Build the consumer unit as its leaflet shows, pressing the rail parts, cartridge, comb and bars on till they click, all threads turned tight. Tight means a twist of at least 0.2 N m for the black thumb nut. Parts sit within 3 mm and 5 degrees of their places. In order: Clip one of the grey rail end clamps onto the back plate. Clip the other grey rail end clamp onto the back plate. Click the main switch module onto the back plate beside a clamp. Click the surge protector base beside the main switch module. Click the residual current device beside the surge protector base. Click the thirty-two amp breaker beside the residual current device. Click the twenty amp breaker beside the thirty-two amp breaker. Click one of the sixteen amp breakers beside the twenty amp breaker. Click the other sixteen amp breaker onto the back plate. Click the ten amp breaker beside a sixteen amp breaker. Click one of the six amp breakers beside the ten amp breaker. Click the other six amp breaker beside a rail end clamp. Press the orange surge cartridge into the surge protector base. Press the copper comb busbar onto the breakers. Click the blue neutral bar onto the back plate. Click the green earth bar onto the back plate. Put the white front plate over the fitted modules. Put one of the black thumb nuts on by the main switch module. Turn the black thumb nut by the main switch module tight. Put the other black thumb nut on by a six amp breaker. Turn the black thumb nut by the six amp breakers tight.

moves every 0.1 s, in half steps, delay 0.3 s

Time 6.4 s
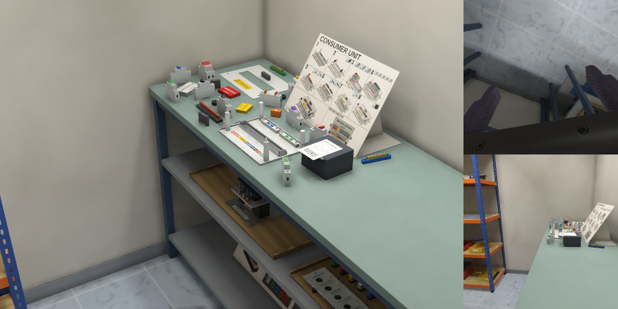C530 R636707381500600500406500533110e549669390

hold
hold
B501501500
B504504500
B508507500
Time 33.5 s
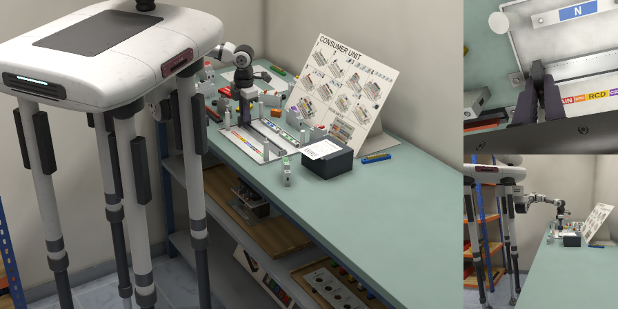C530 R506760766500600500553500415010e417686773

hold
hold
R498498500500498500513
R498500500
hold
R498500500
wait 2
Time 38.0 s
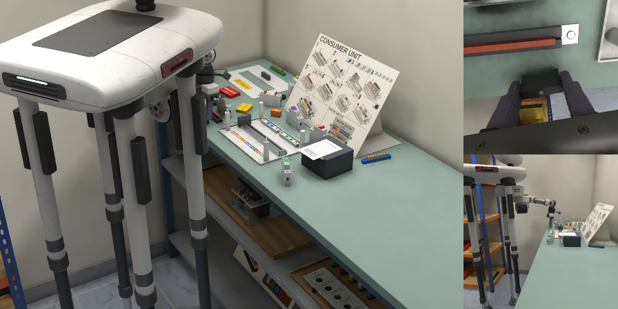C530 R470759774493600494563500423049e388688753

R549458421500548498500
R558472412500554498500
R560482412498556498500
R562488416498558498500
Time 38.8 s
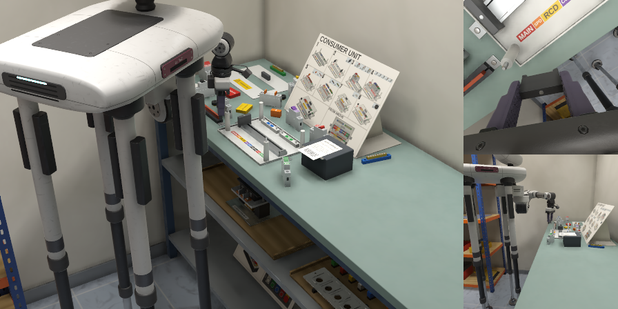C530 R488742747494600499507500400049e401679761

R586496444500558500500
R592500448500558500500
R595502450502558500500
R597506452502556500500
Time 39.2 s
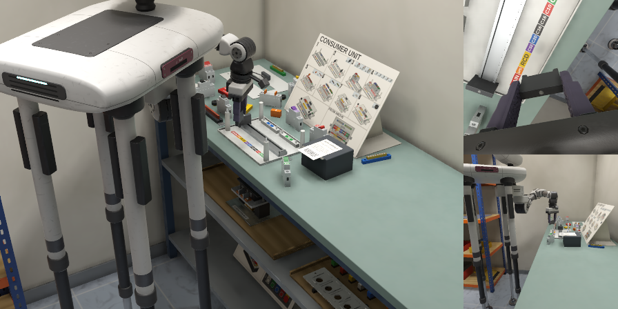C530 R505741733494600503463500407049e425676773

R595512454500552500500
R581528461500544500500
R560542472502534500500
R533546484500520500500e548528499
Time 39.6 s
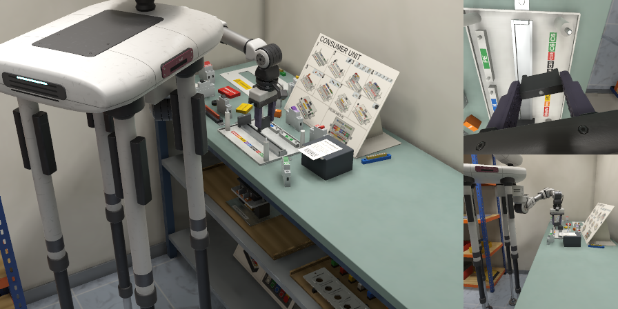C530 R525742723495600506428500430049e456675777

R512542495500508500500e520528505
R502530500
R498518500
R498508500
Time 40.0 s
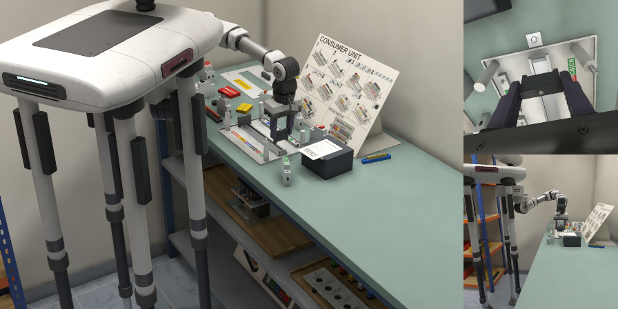C530 R536750718495600507415500447049e474680776

hold
R500500502
hold
hold
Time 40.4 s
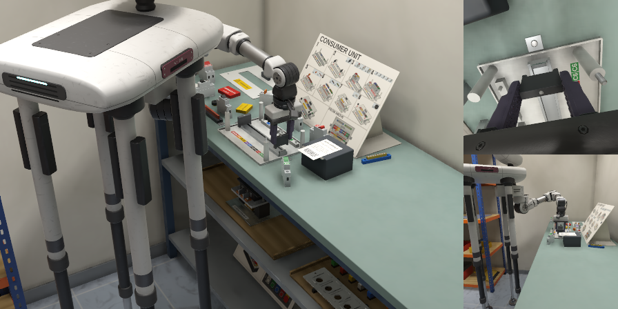C530 R536754718495600508415500447049e475682776

R500510502
R498518504
R498520502
R500516500
R502510498
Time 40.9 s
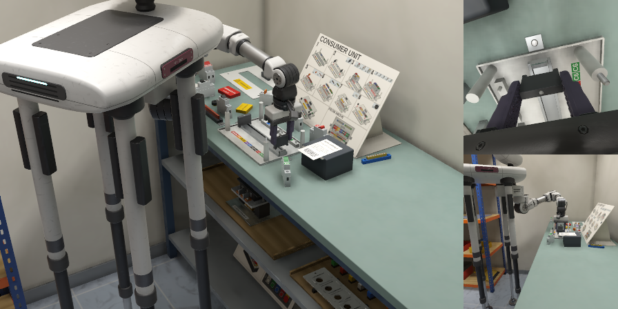C530 R536755718495600507415500447049e475683776

R502508498
R502514498
R500520500
R500522502
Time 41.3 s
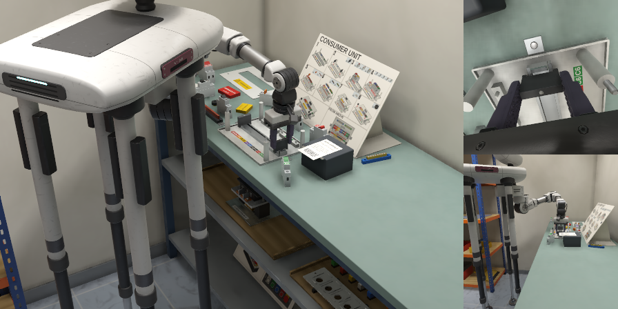C530 R536758718495600507415500447049e476684776

R500526502
R500530502
hold
R500514502
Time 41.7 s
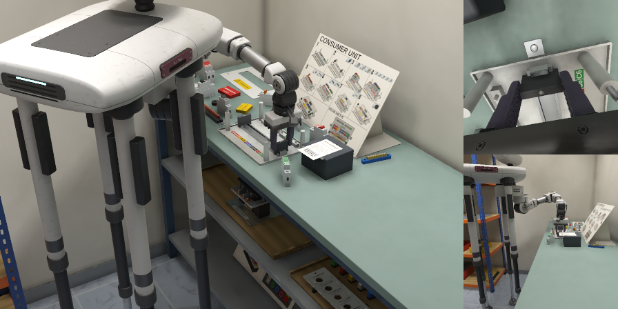C530 R536760718495600508415500447049e477685776

R500500502
R500496502
hold
hold
R500498502500502500513
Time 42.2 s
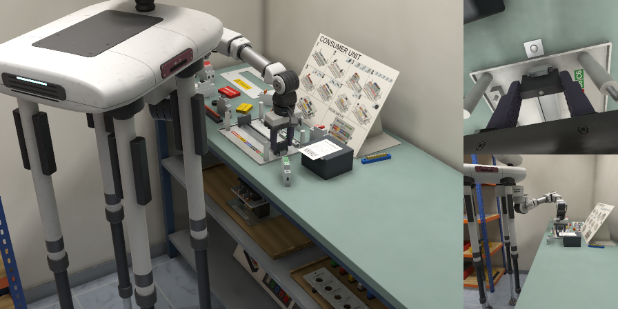C530 R536760718495600507415500447049e476685776

hold
R500500502
hold
hold
hold
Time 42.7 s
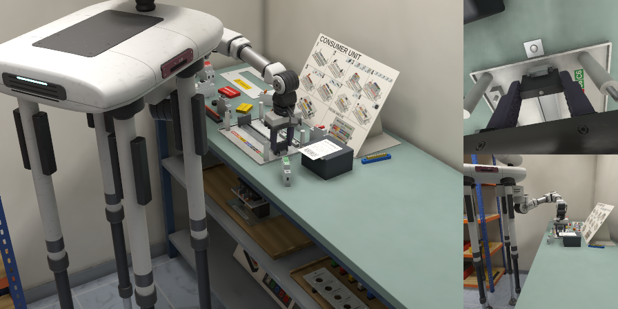C530 R536760718495600507415500447051e476685776

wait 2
R500478500
R498456504500498500500
R482450529500492498500
R462460560500486498500
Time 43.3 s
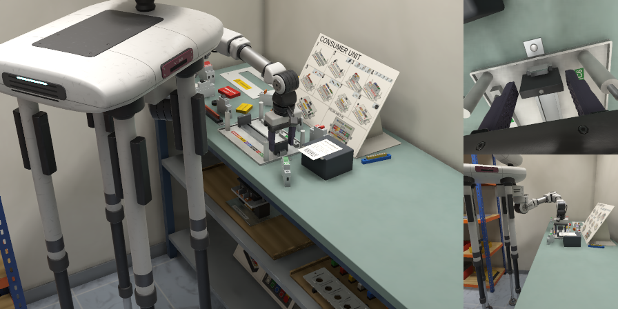C530 R536760718495600507415500448062e476685777

R446468587500478496500
R437472602500474496500
R433476608500470496500
R433478608500468496500
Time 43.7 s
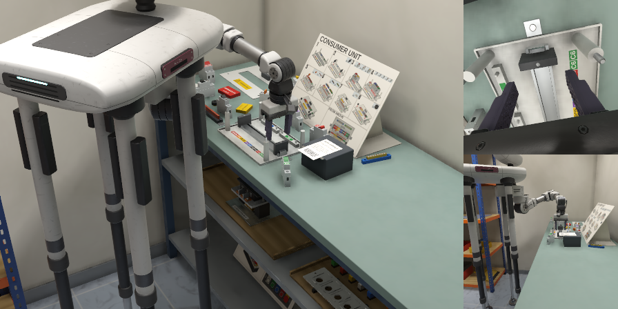C530 R532751724496600507418501443062e466681778

R435478608500468496500
R435478608500468496500
R435480608500466496500
R437480610500464496500e414512468
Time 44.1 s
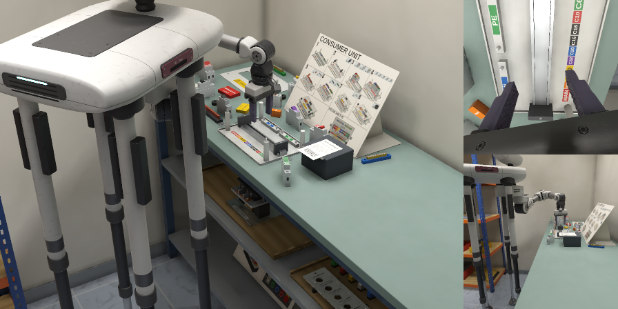C530 R518745746498600506432503427062e437680777

R439482610500464496500e428512469
R440484612500464496500e442510472
R442486614500464496500
R446488615500462496500
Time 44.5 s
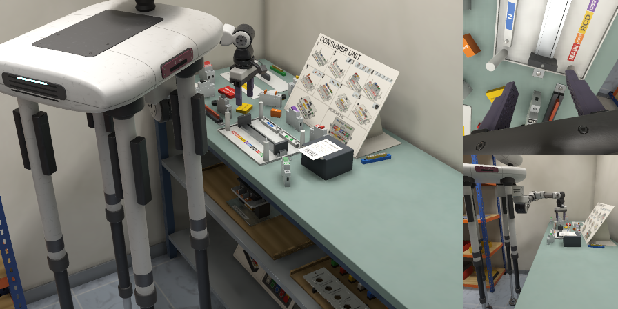C530 R504741769500600505452505412062e415682771

R450492617500462496500
R454492619500464494500
R456496621500464494500
R460498622500464496500
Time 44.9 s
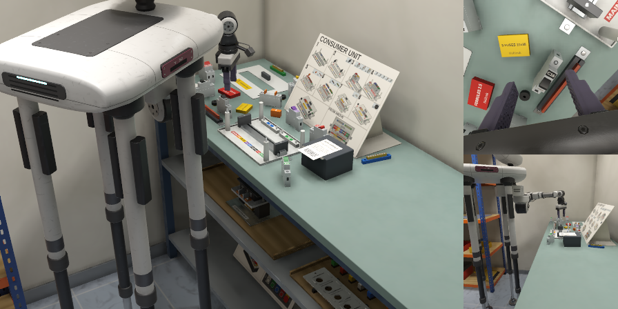C530 R492738793502600505478505403062e405684766

R462498622500466496500
R464498624498466496500
R464498624498466496500
R464500624500468496500
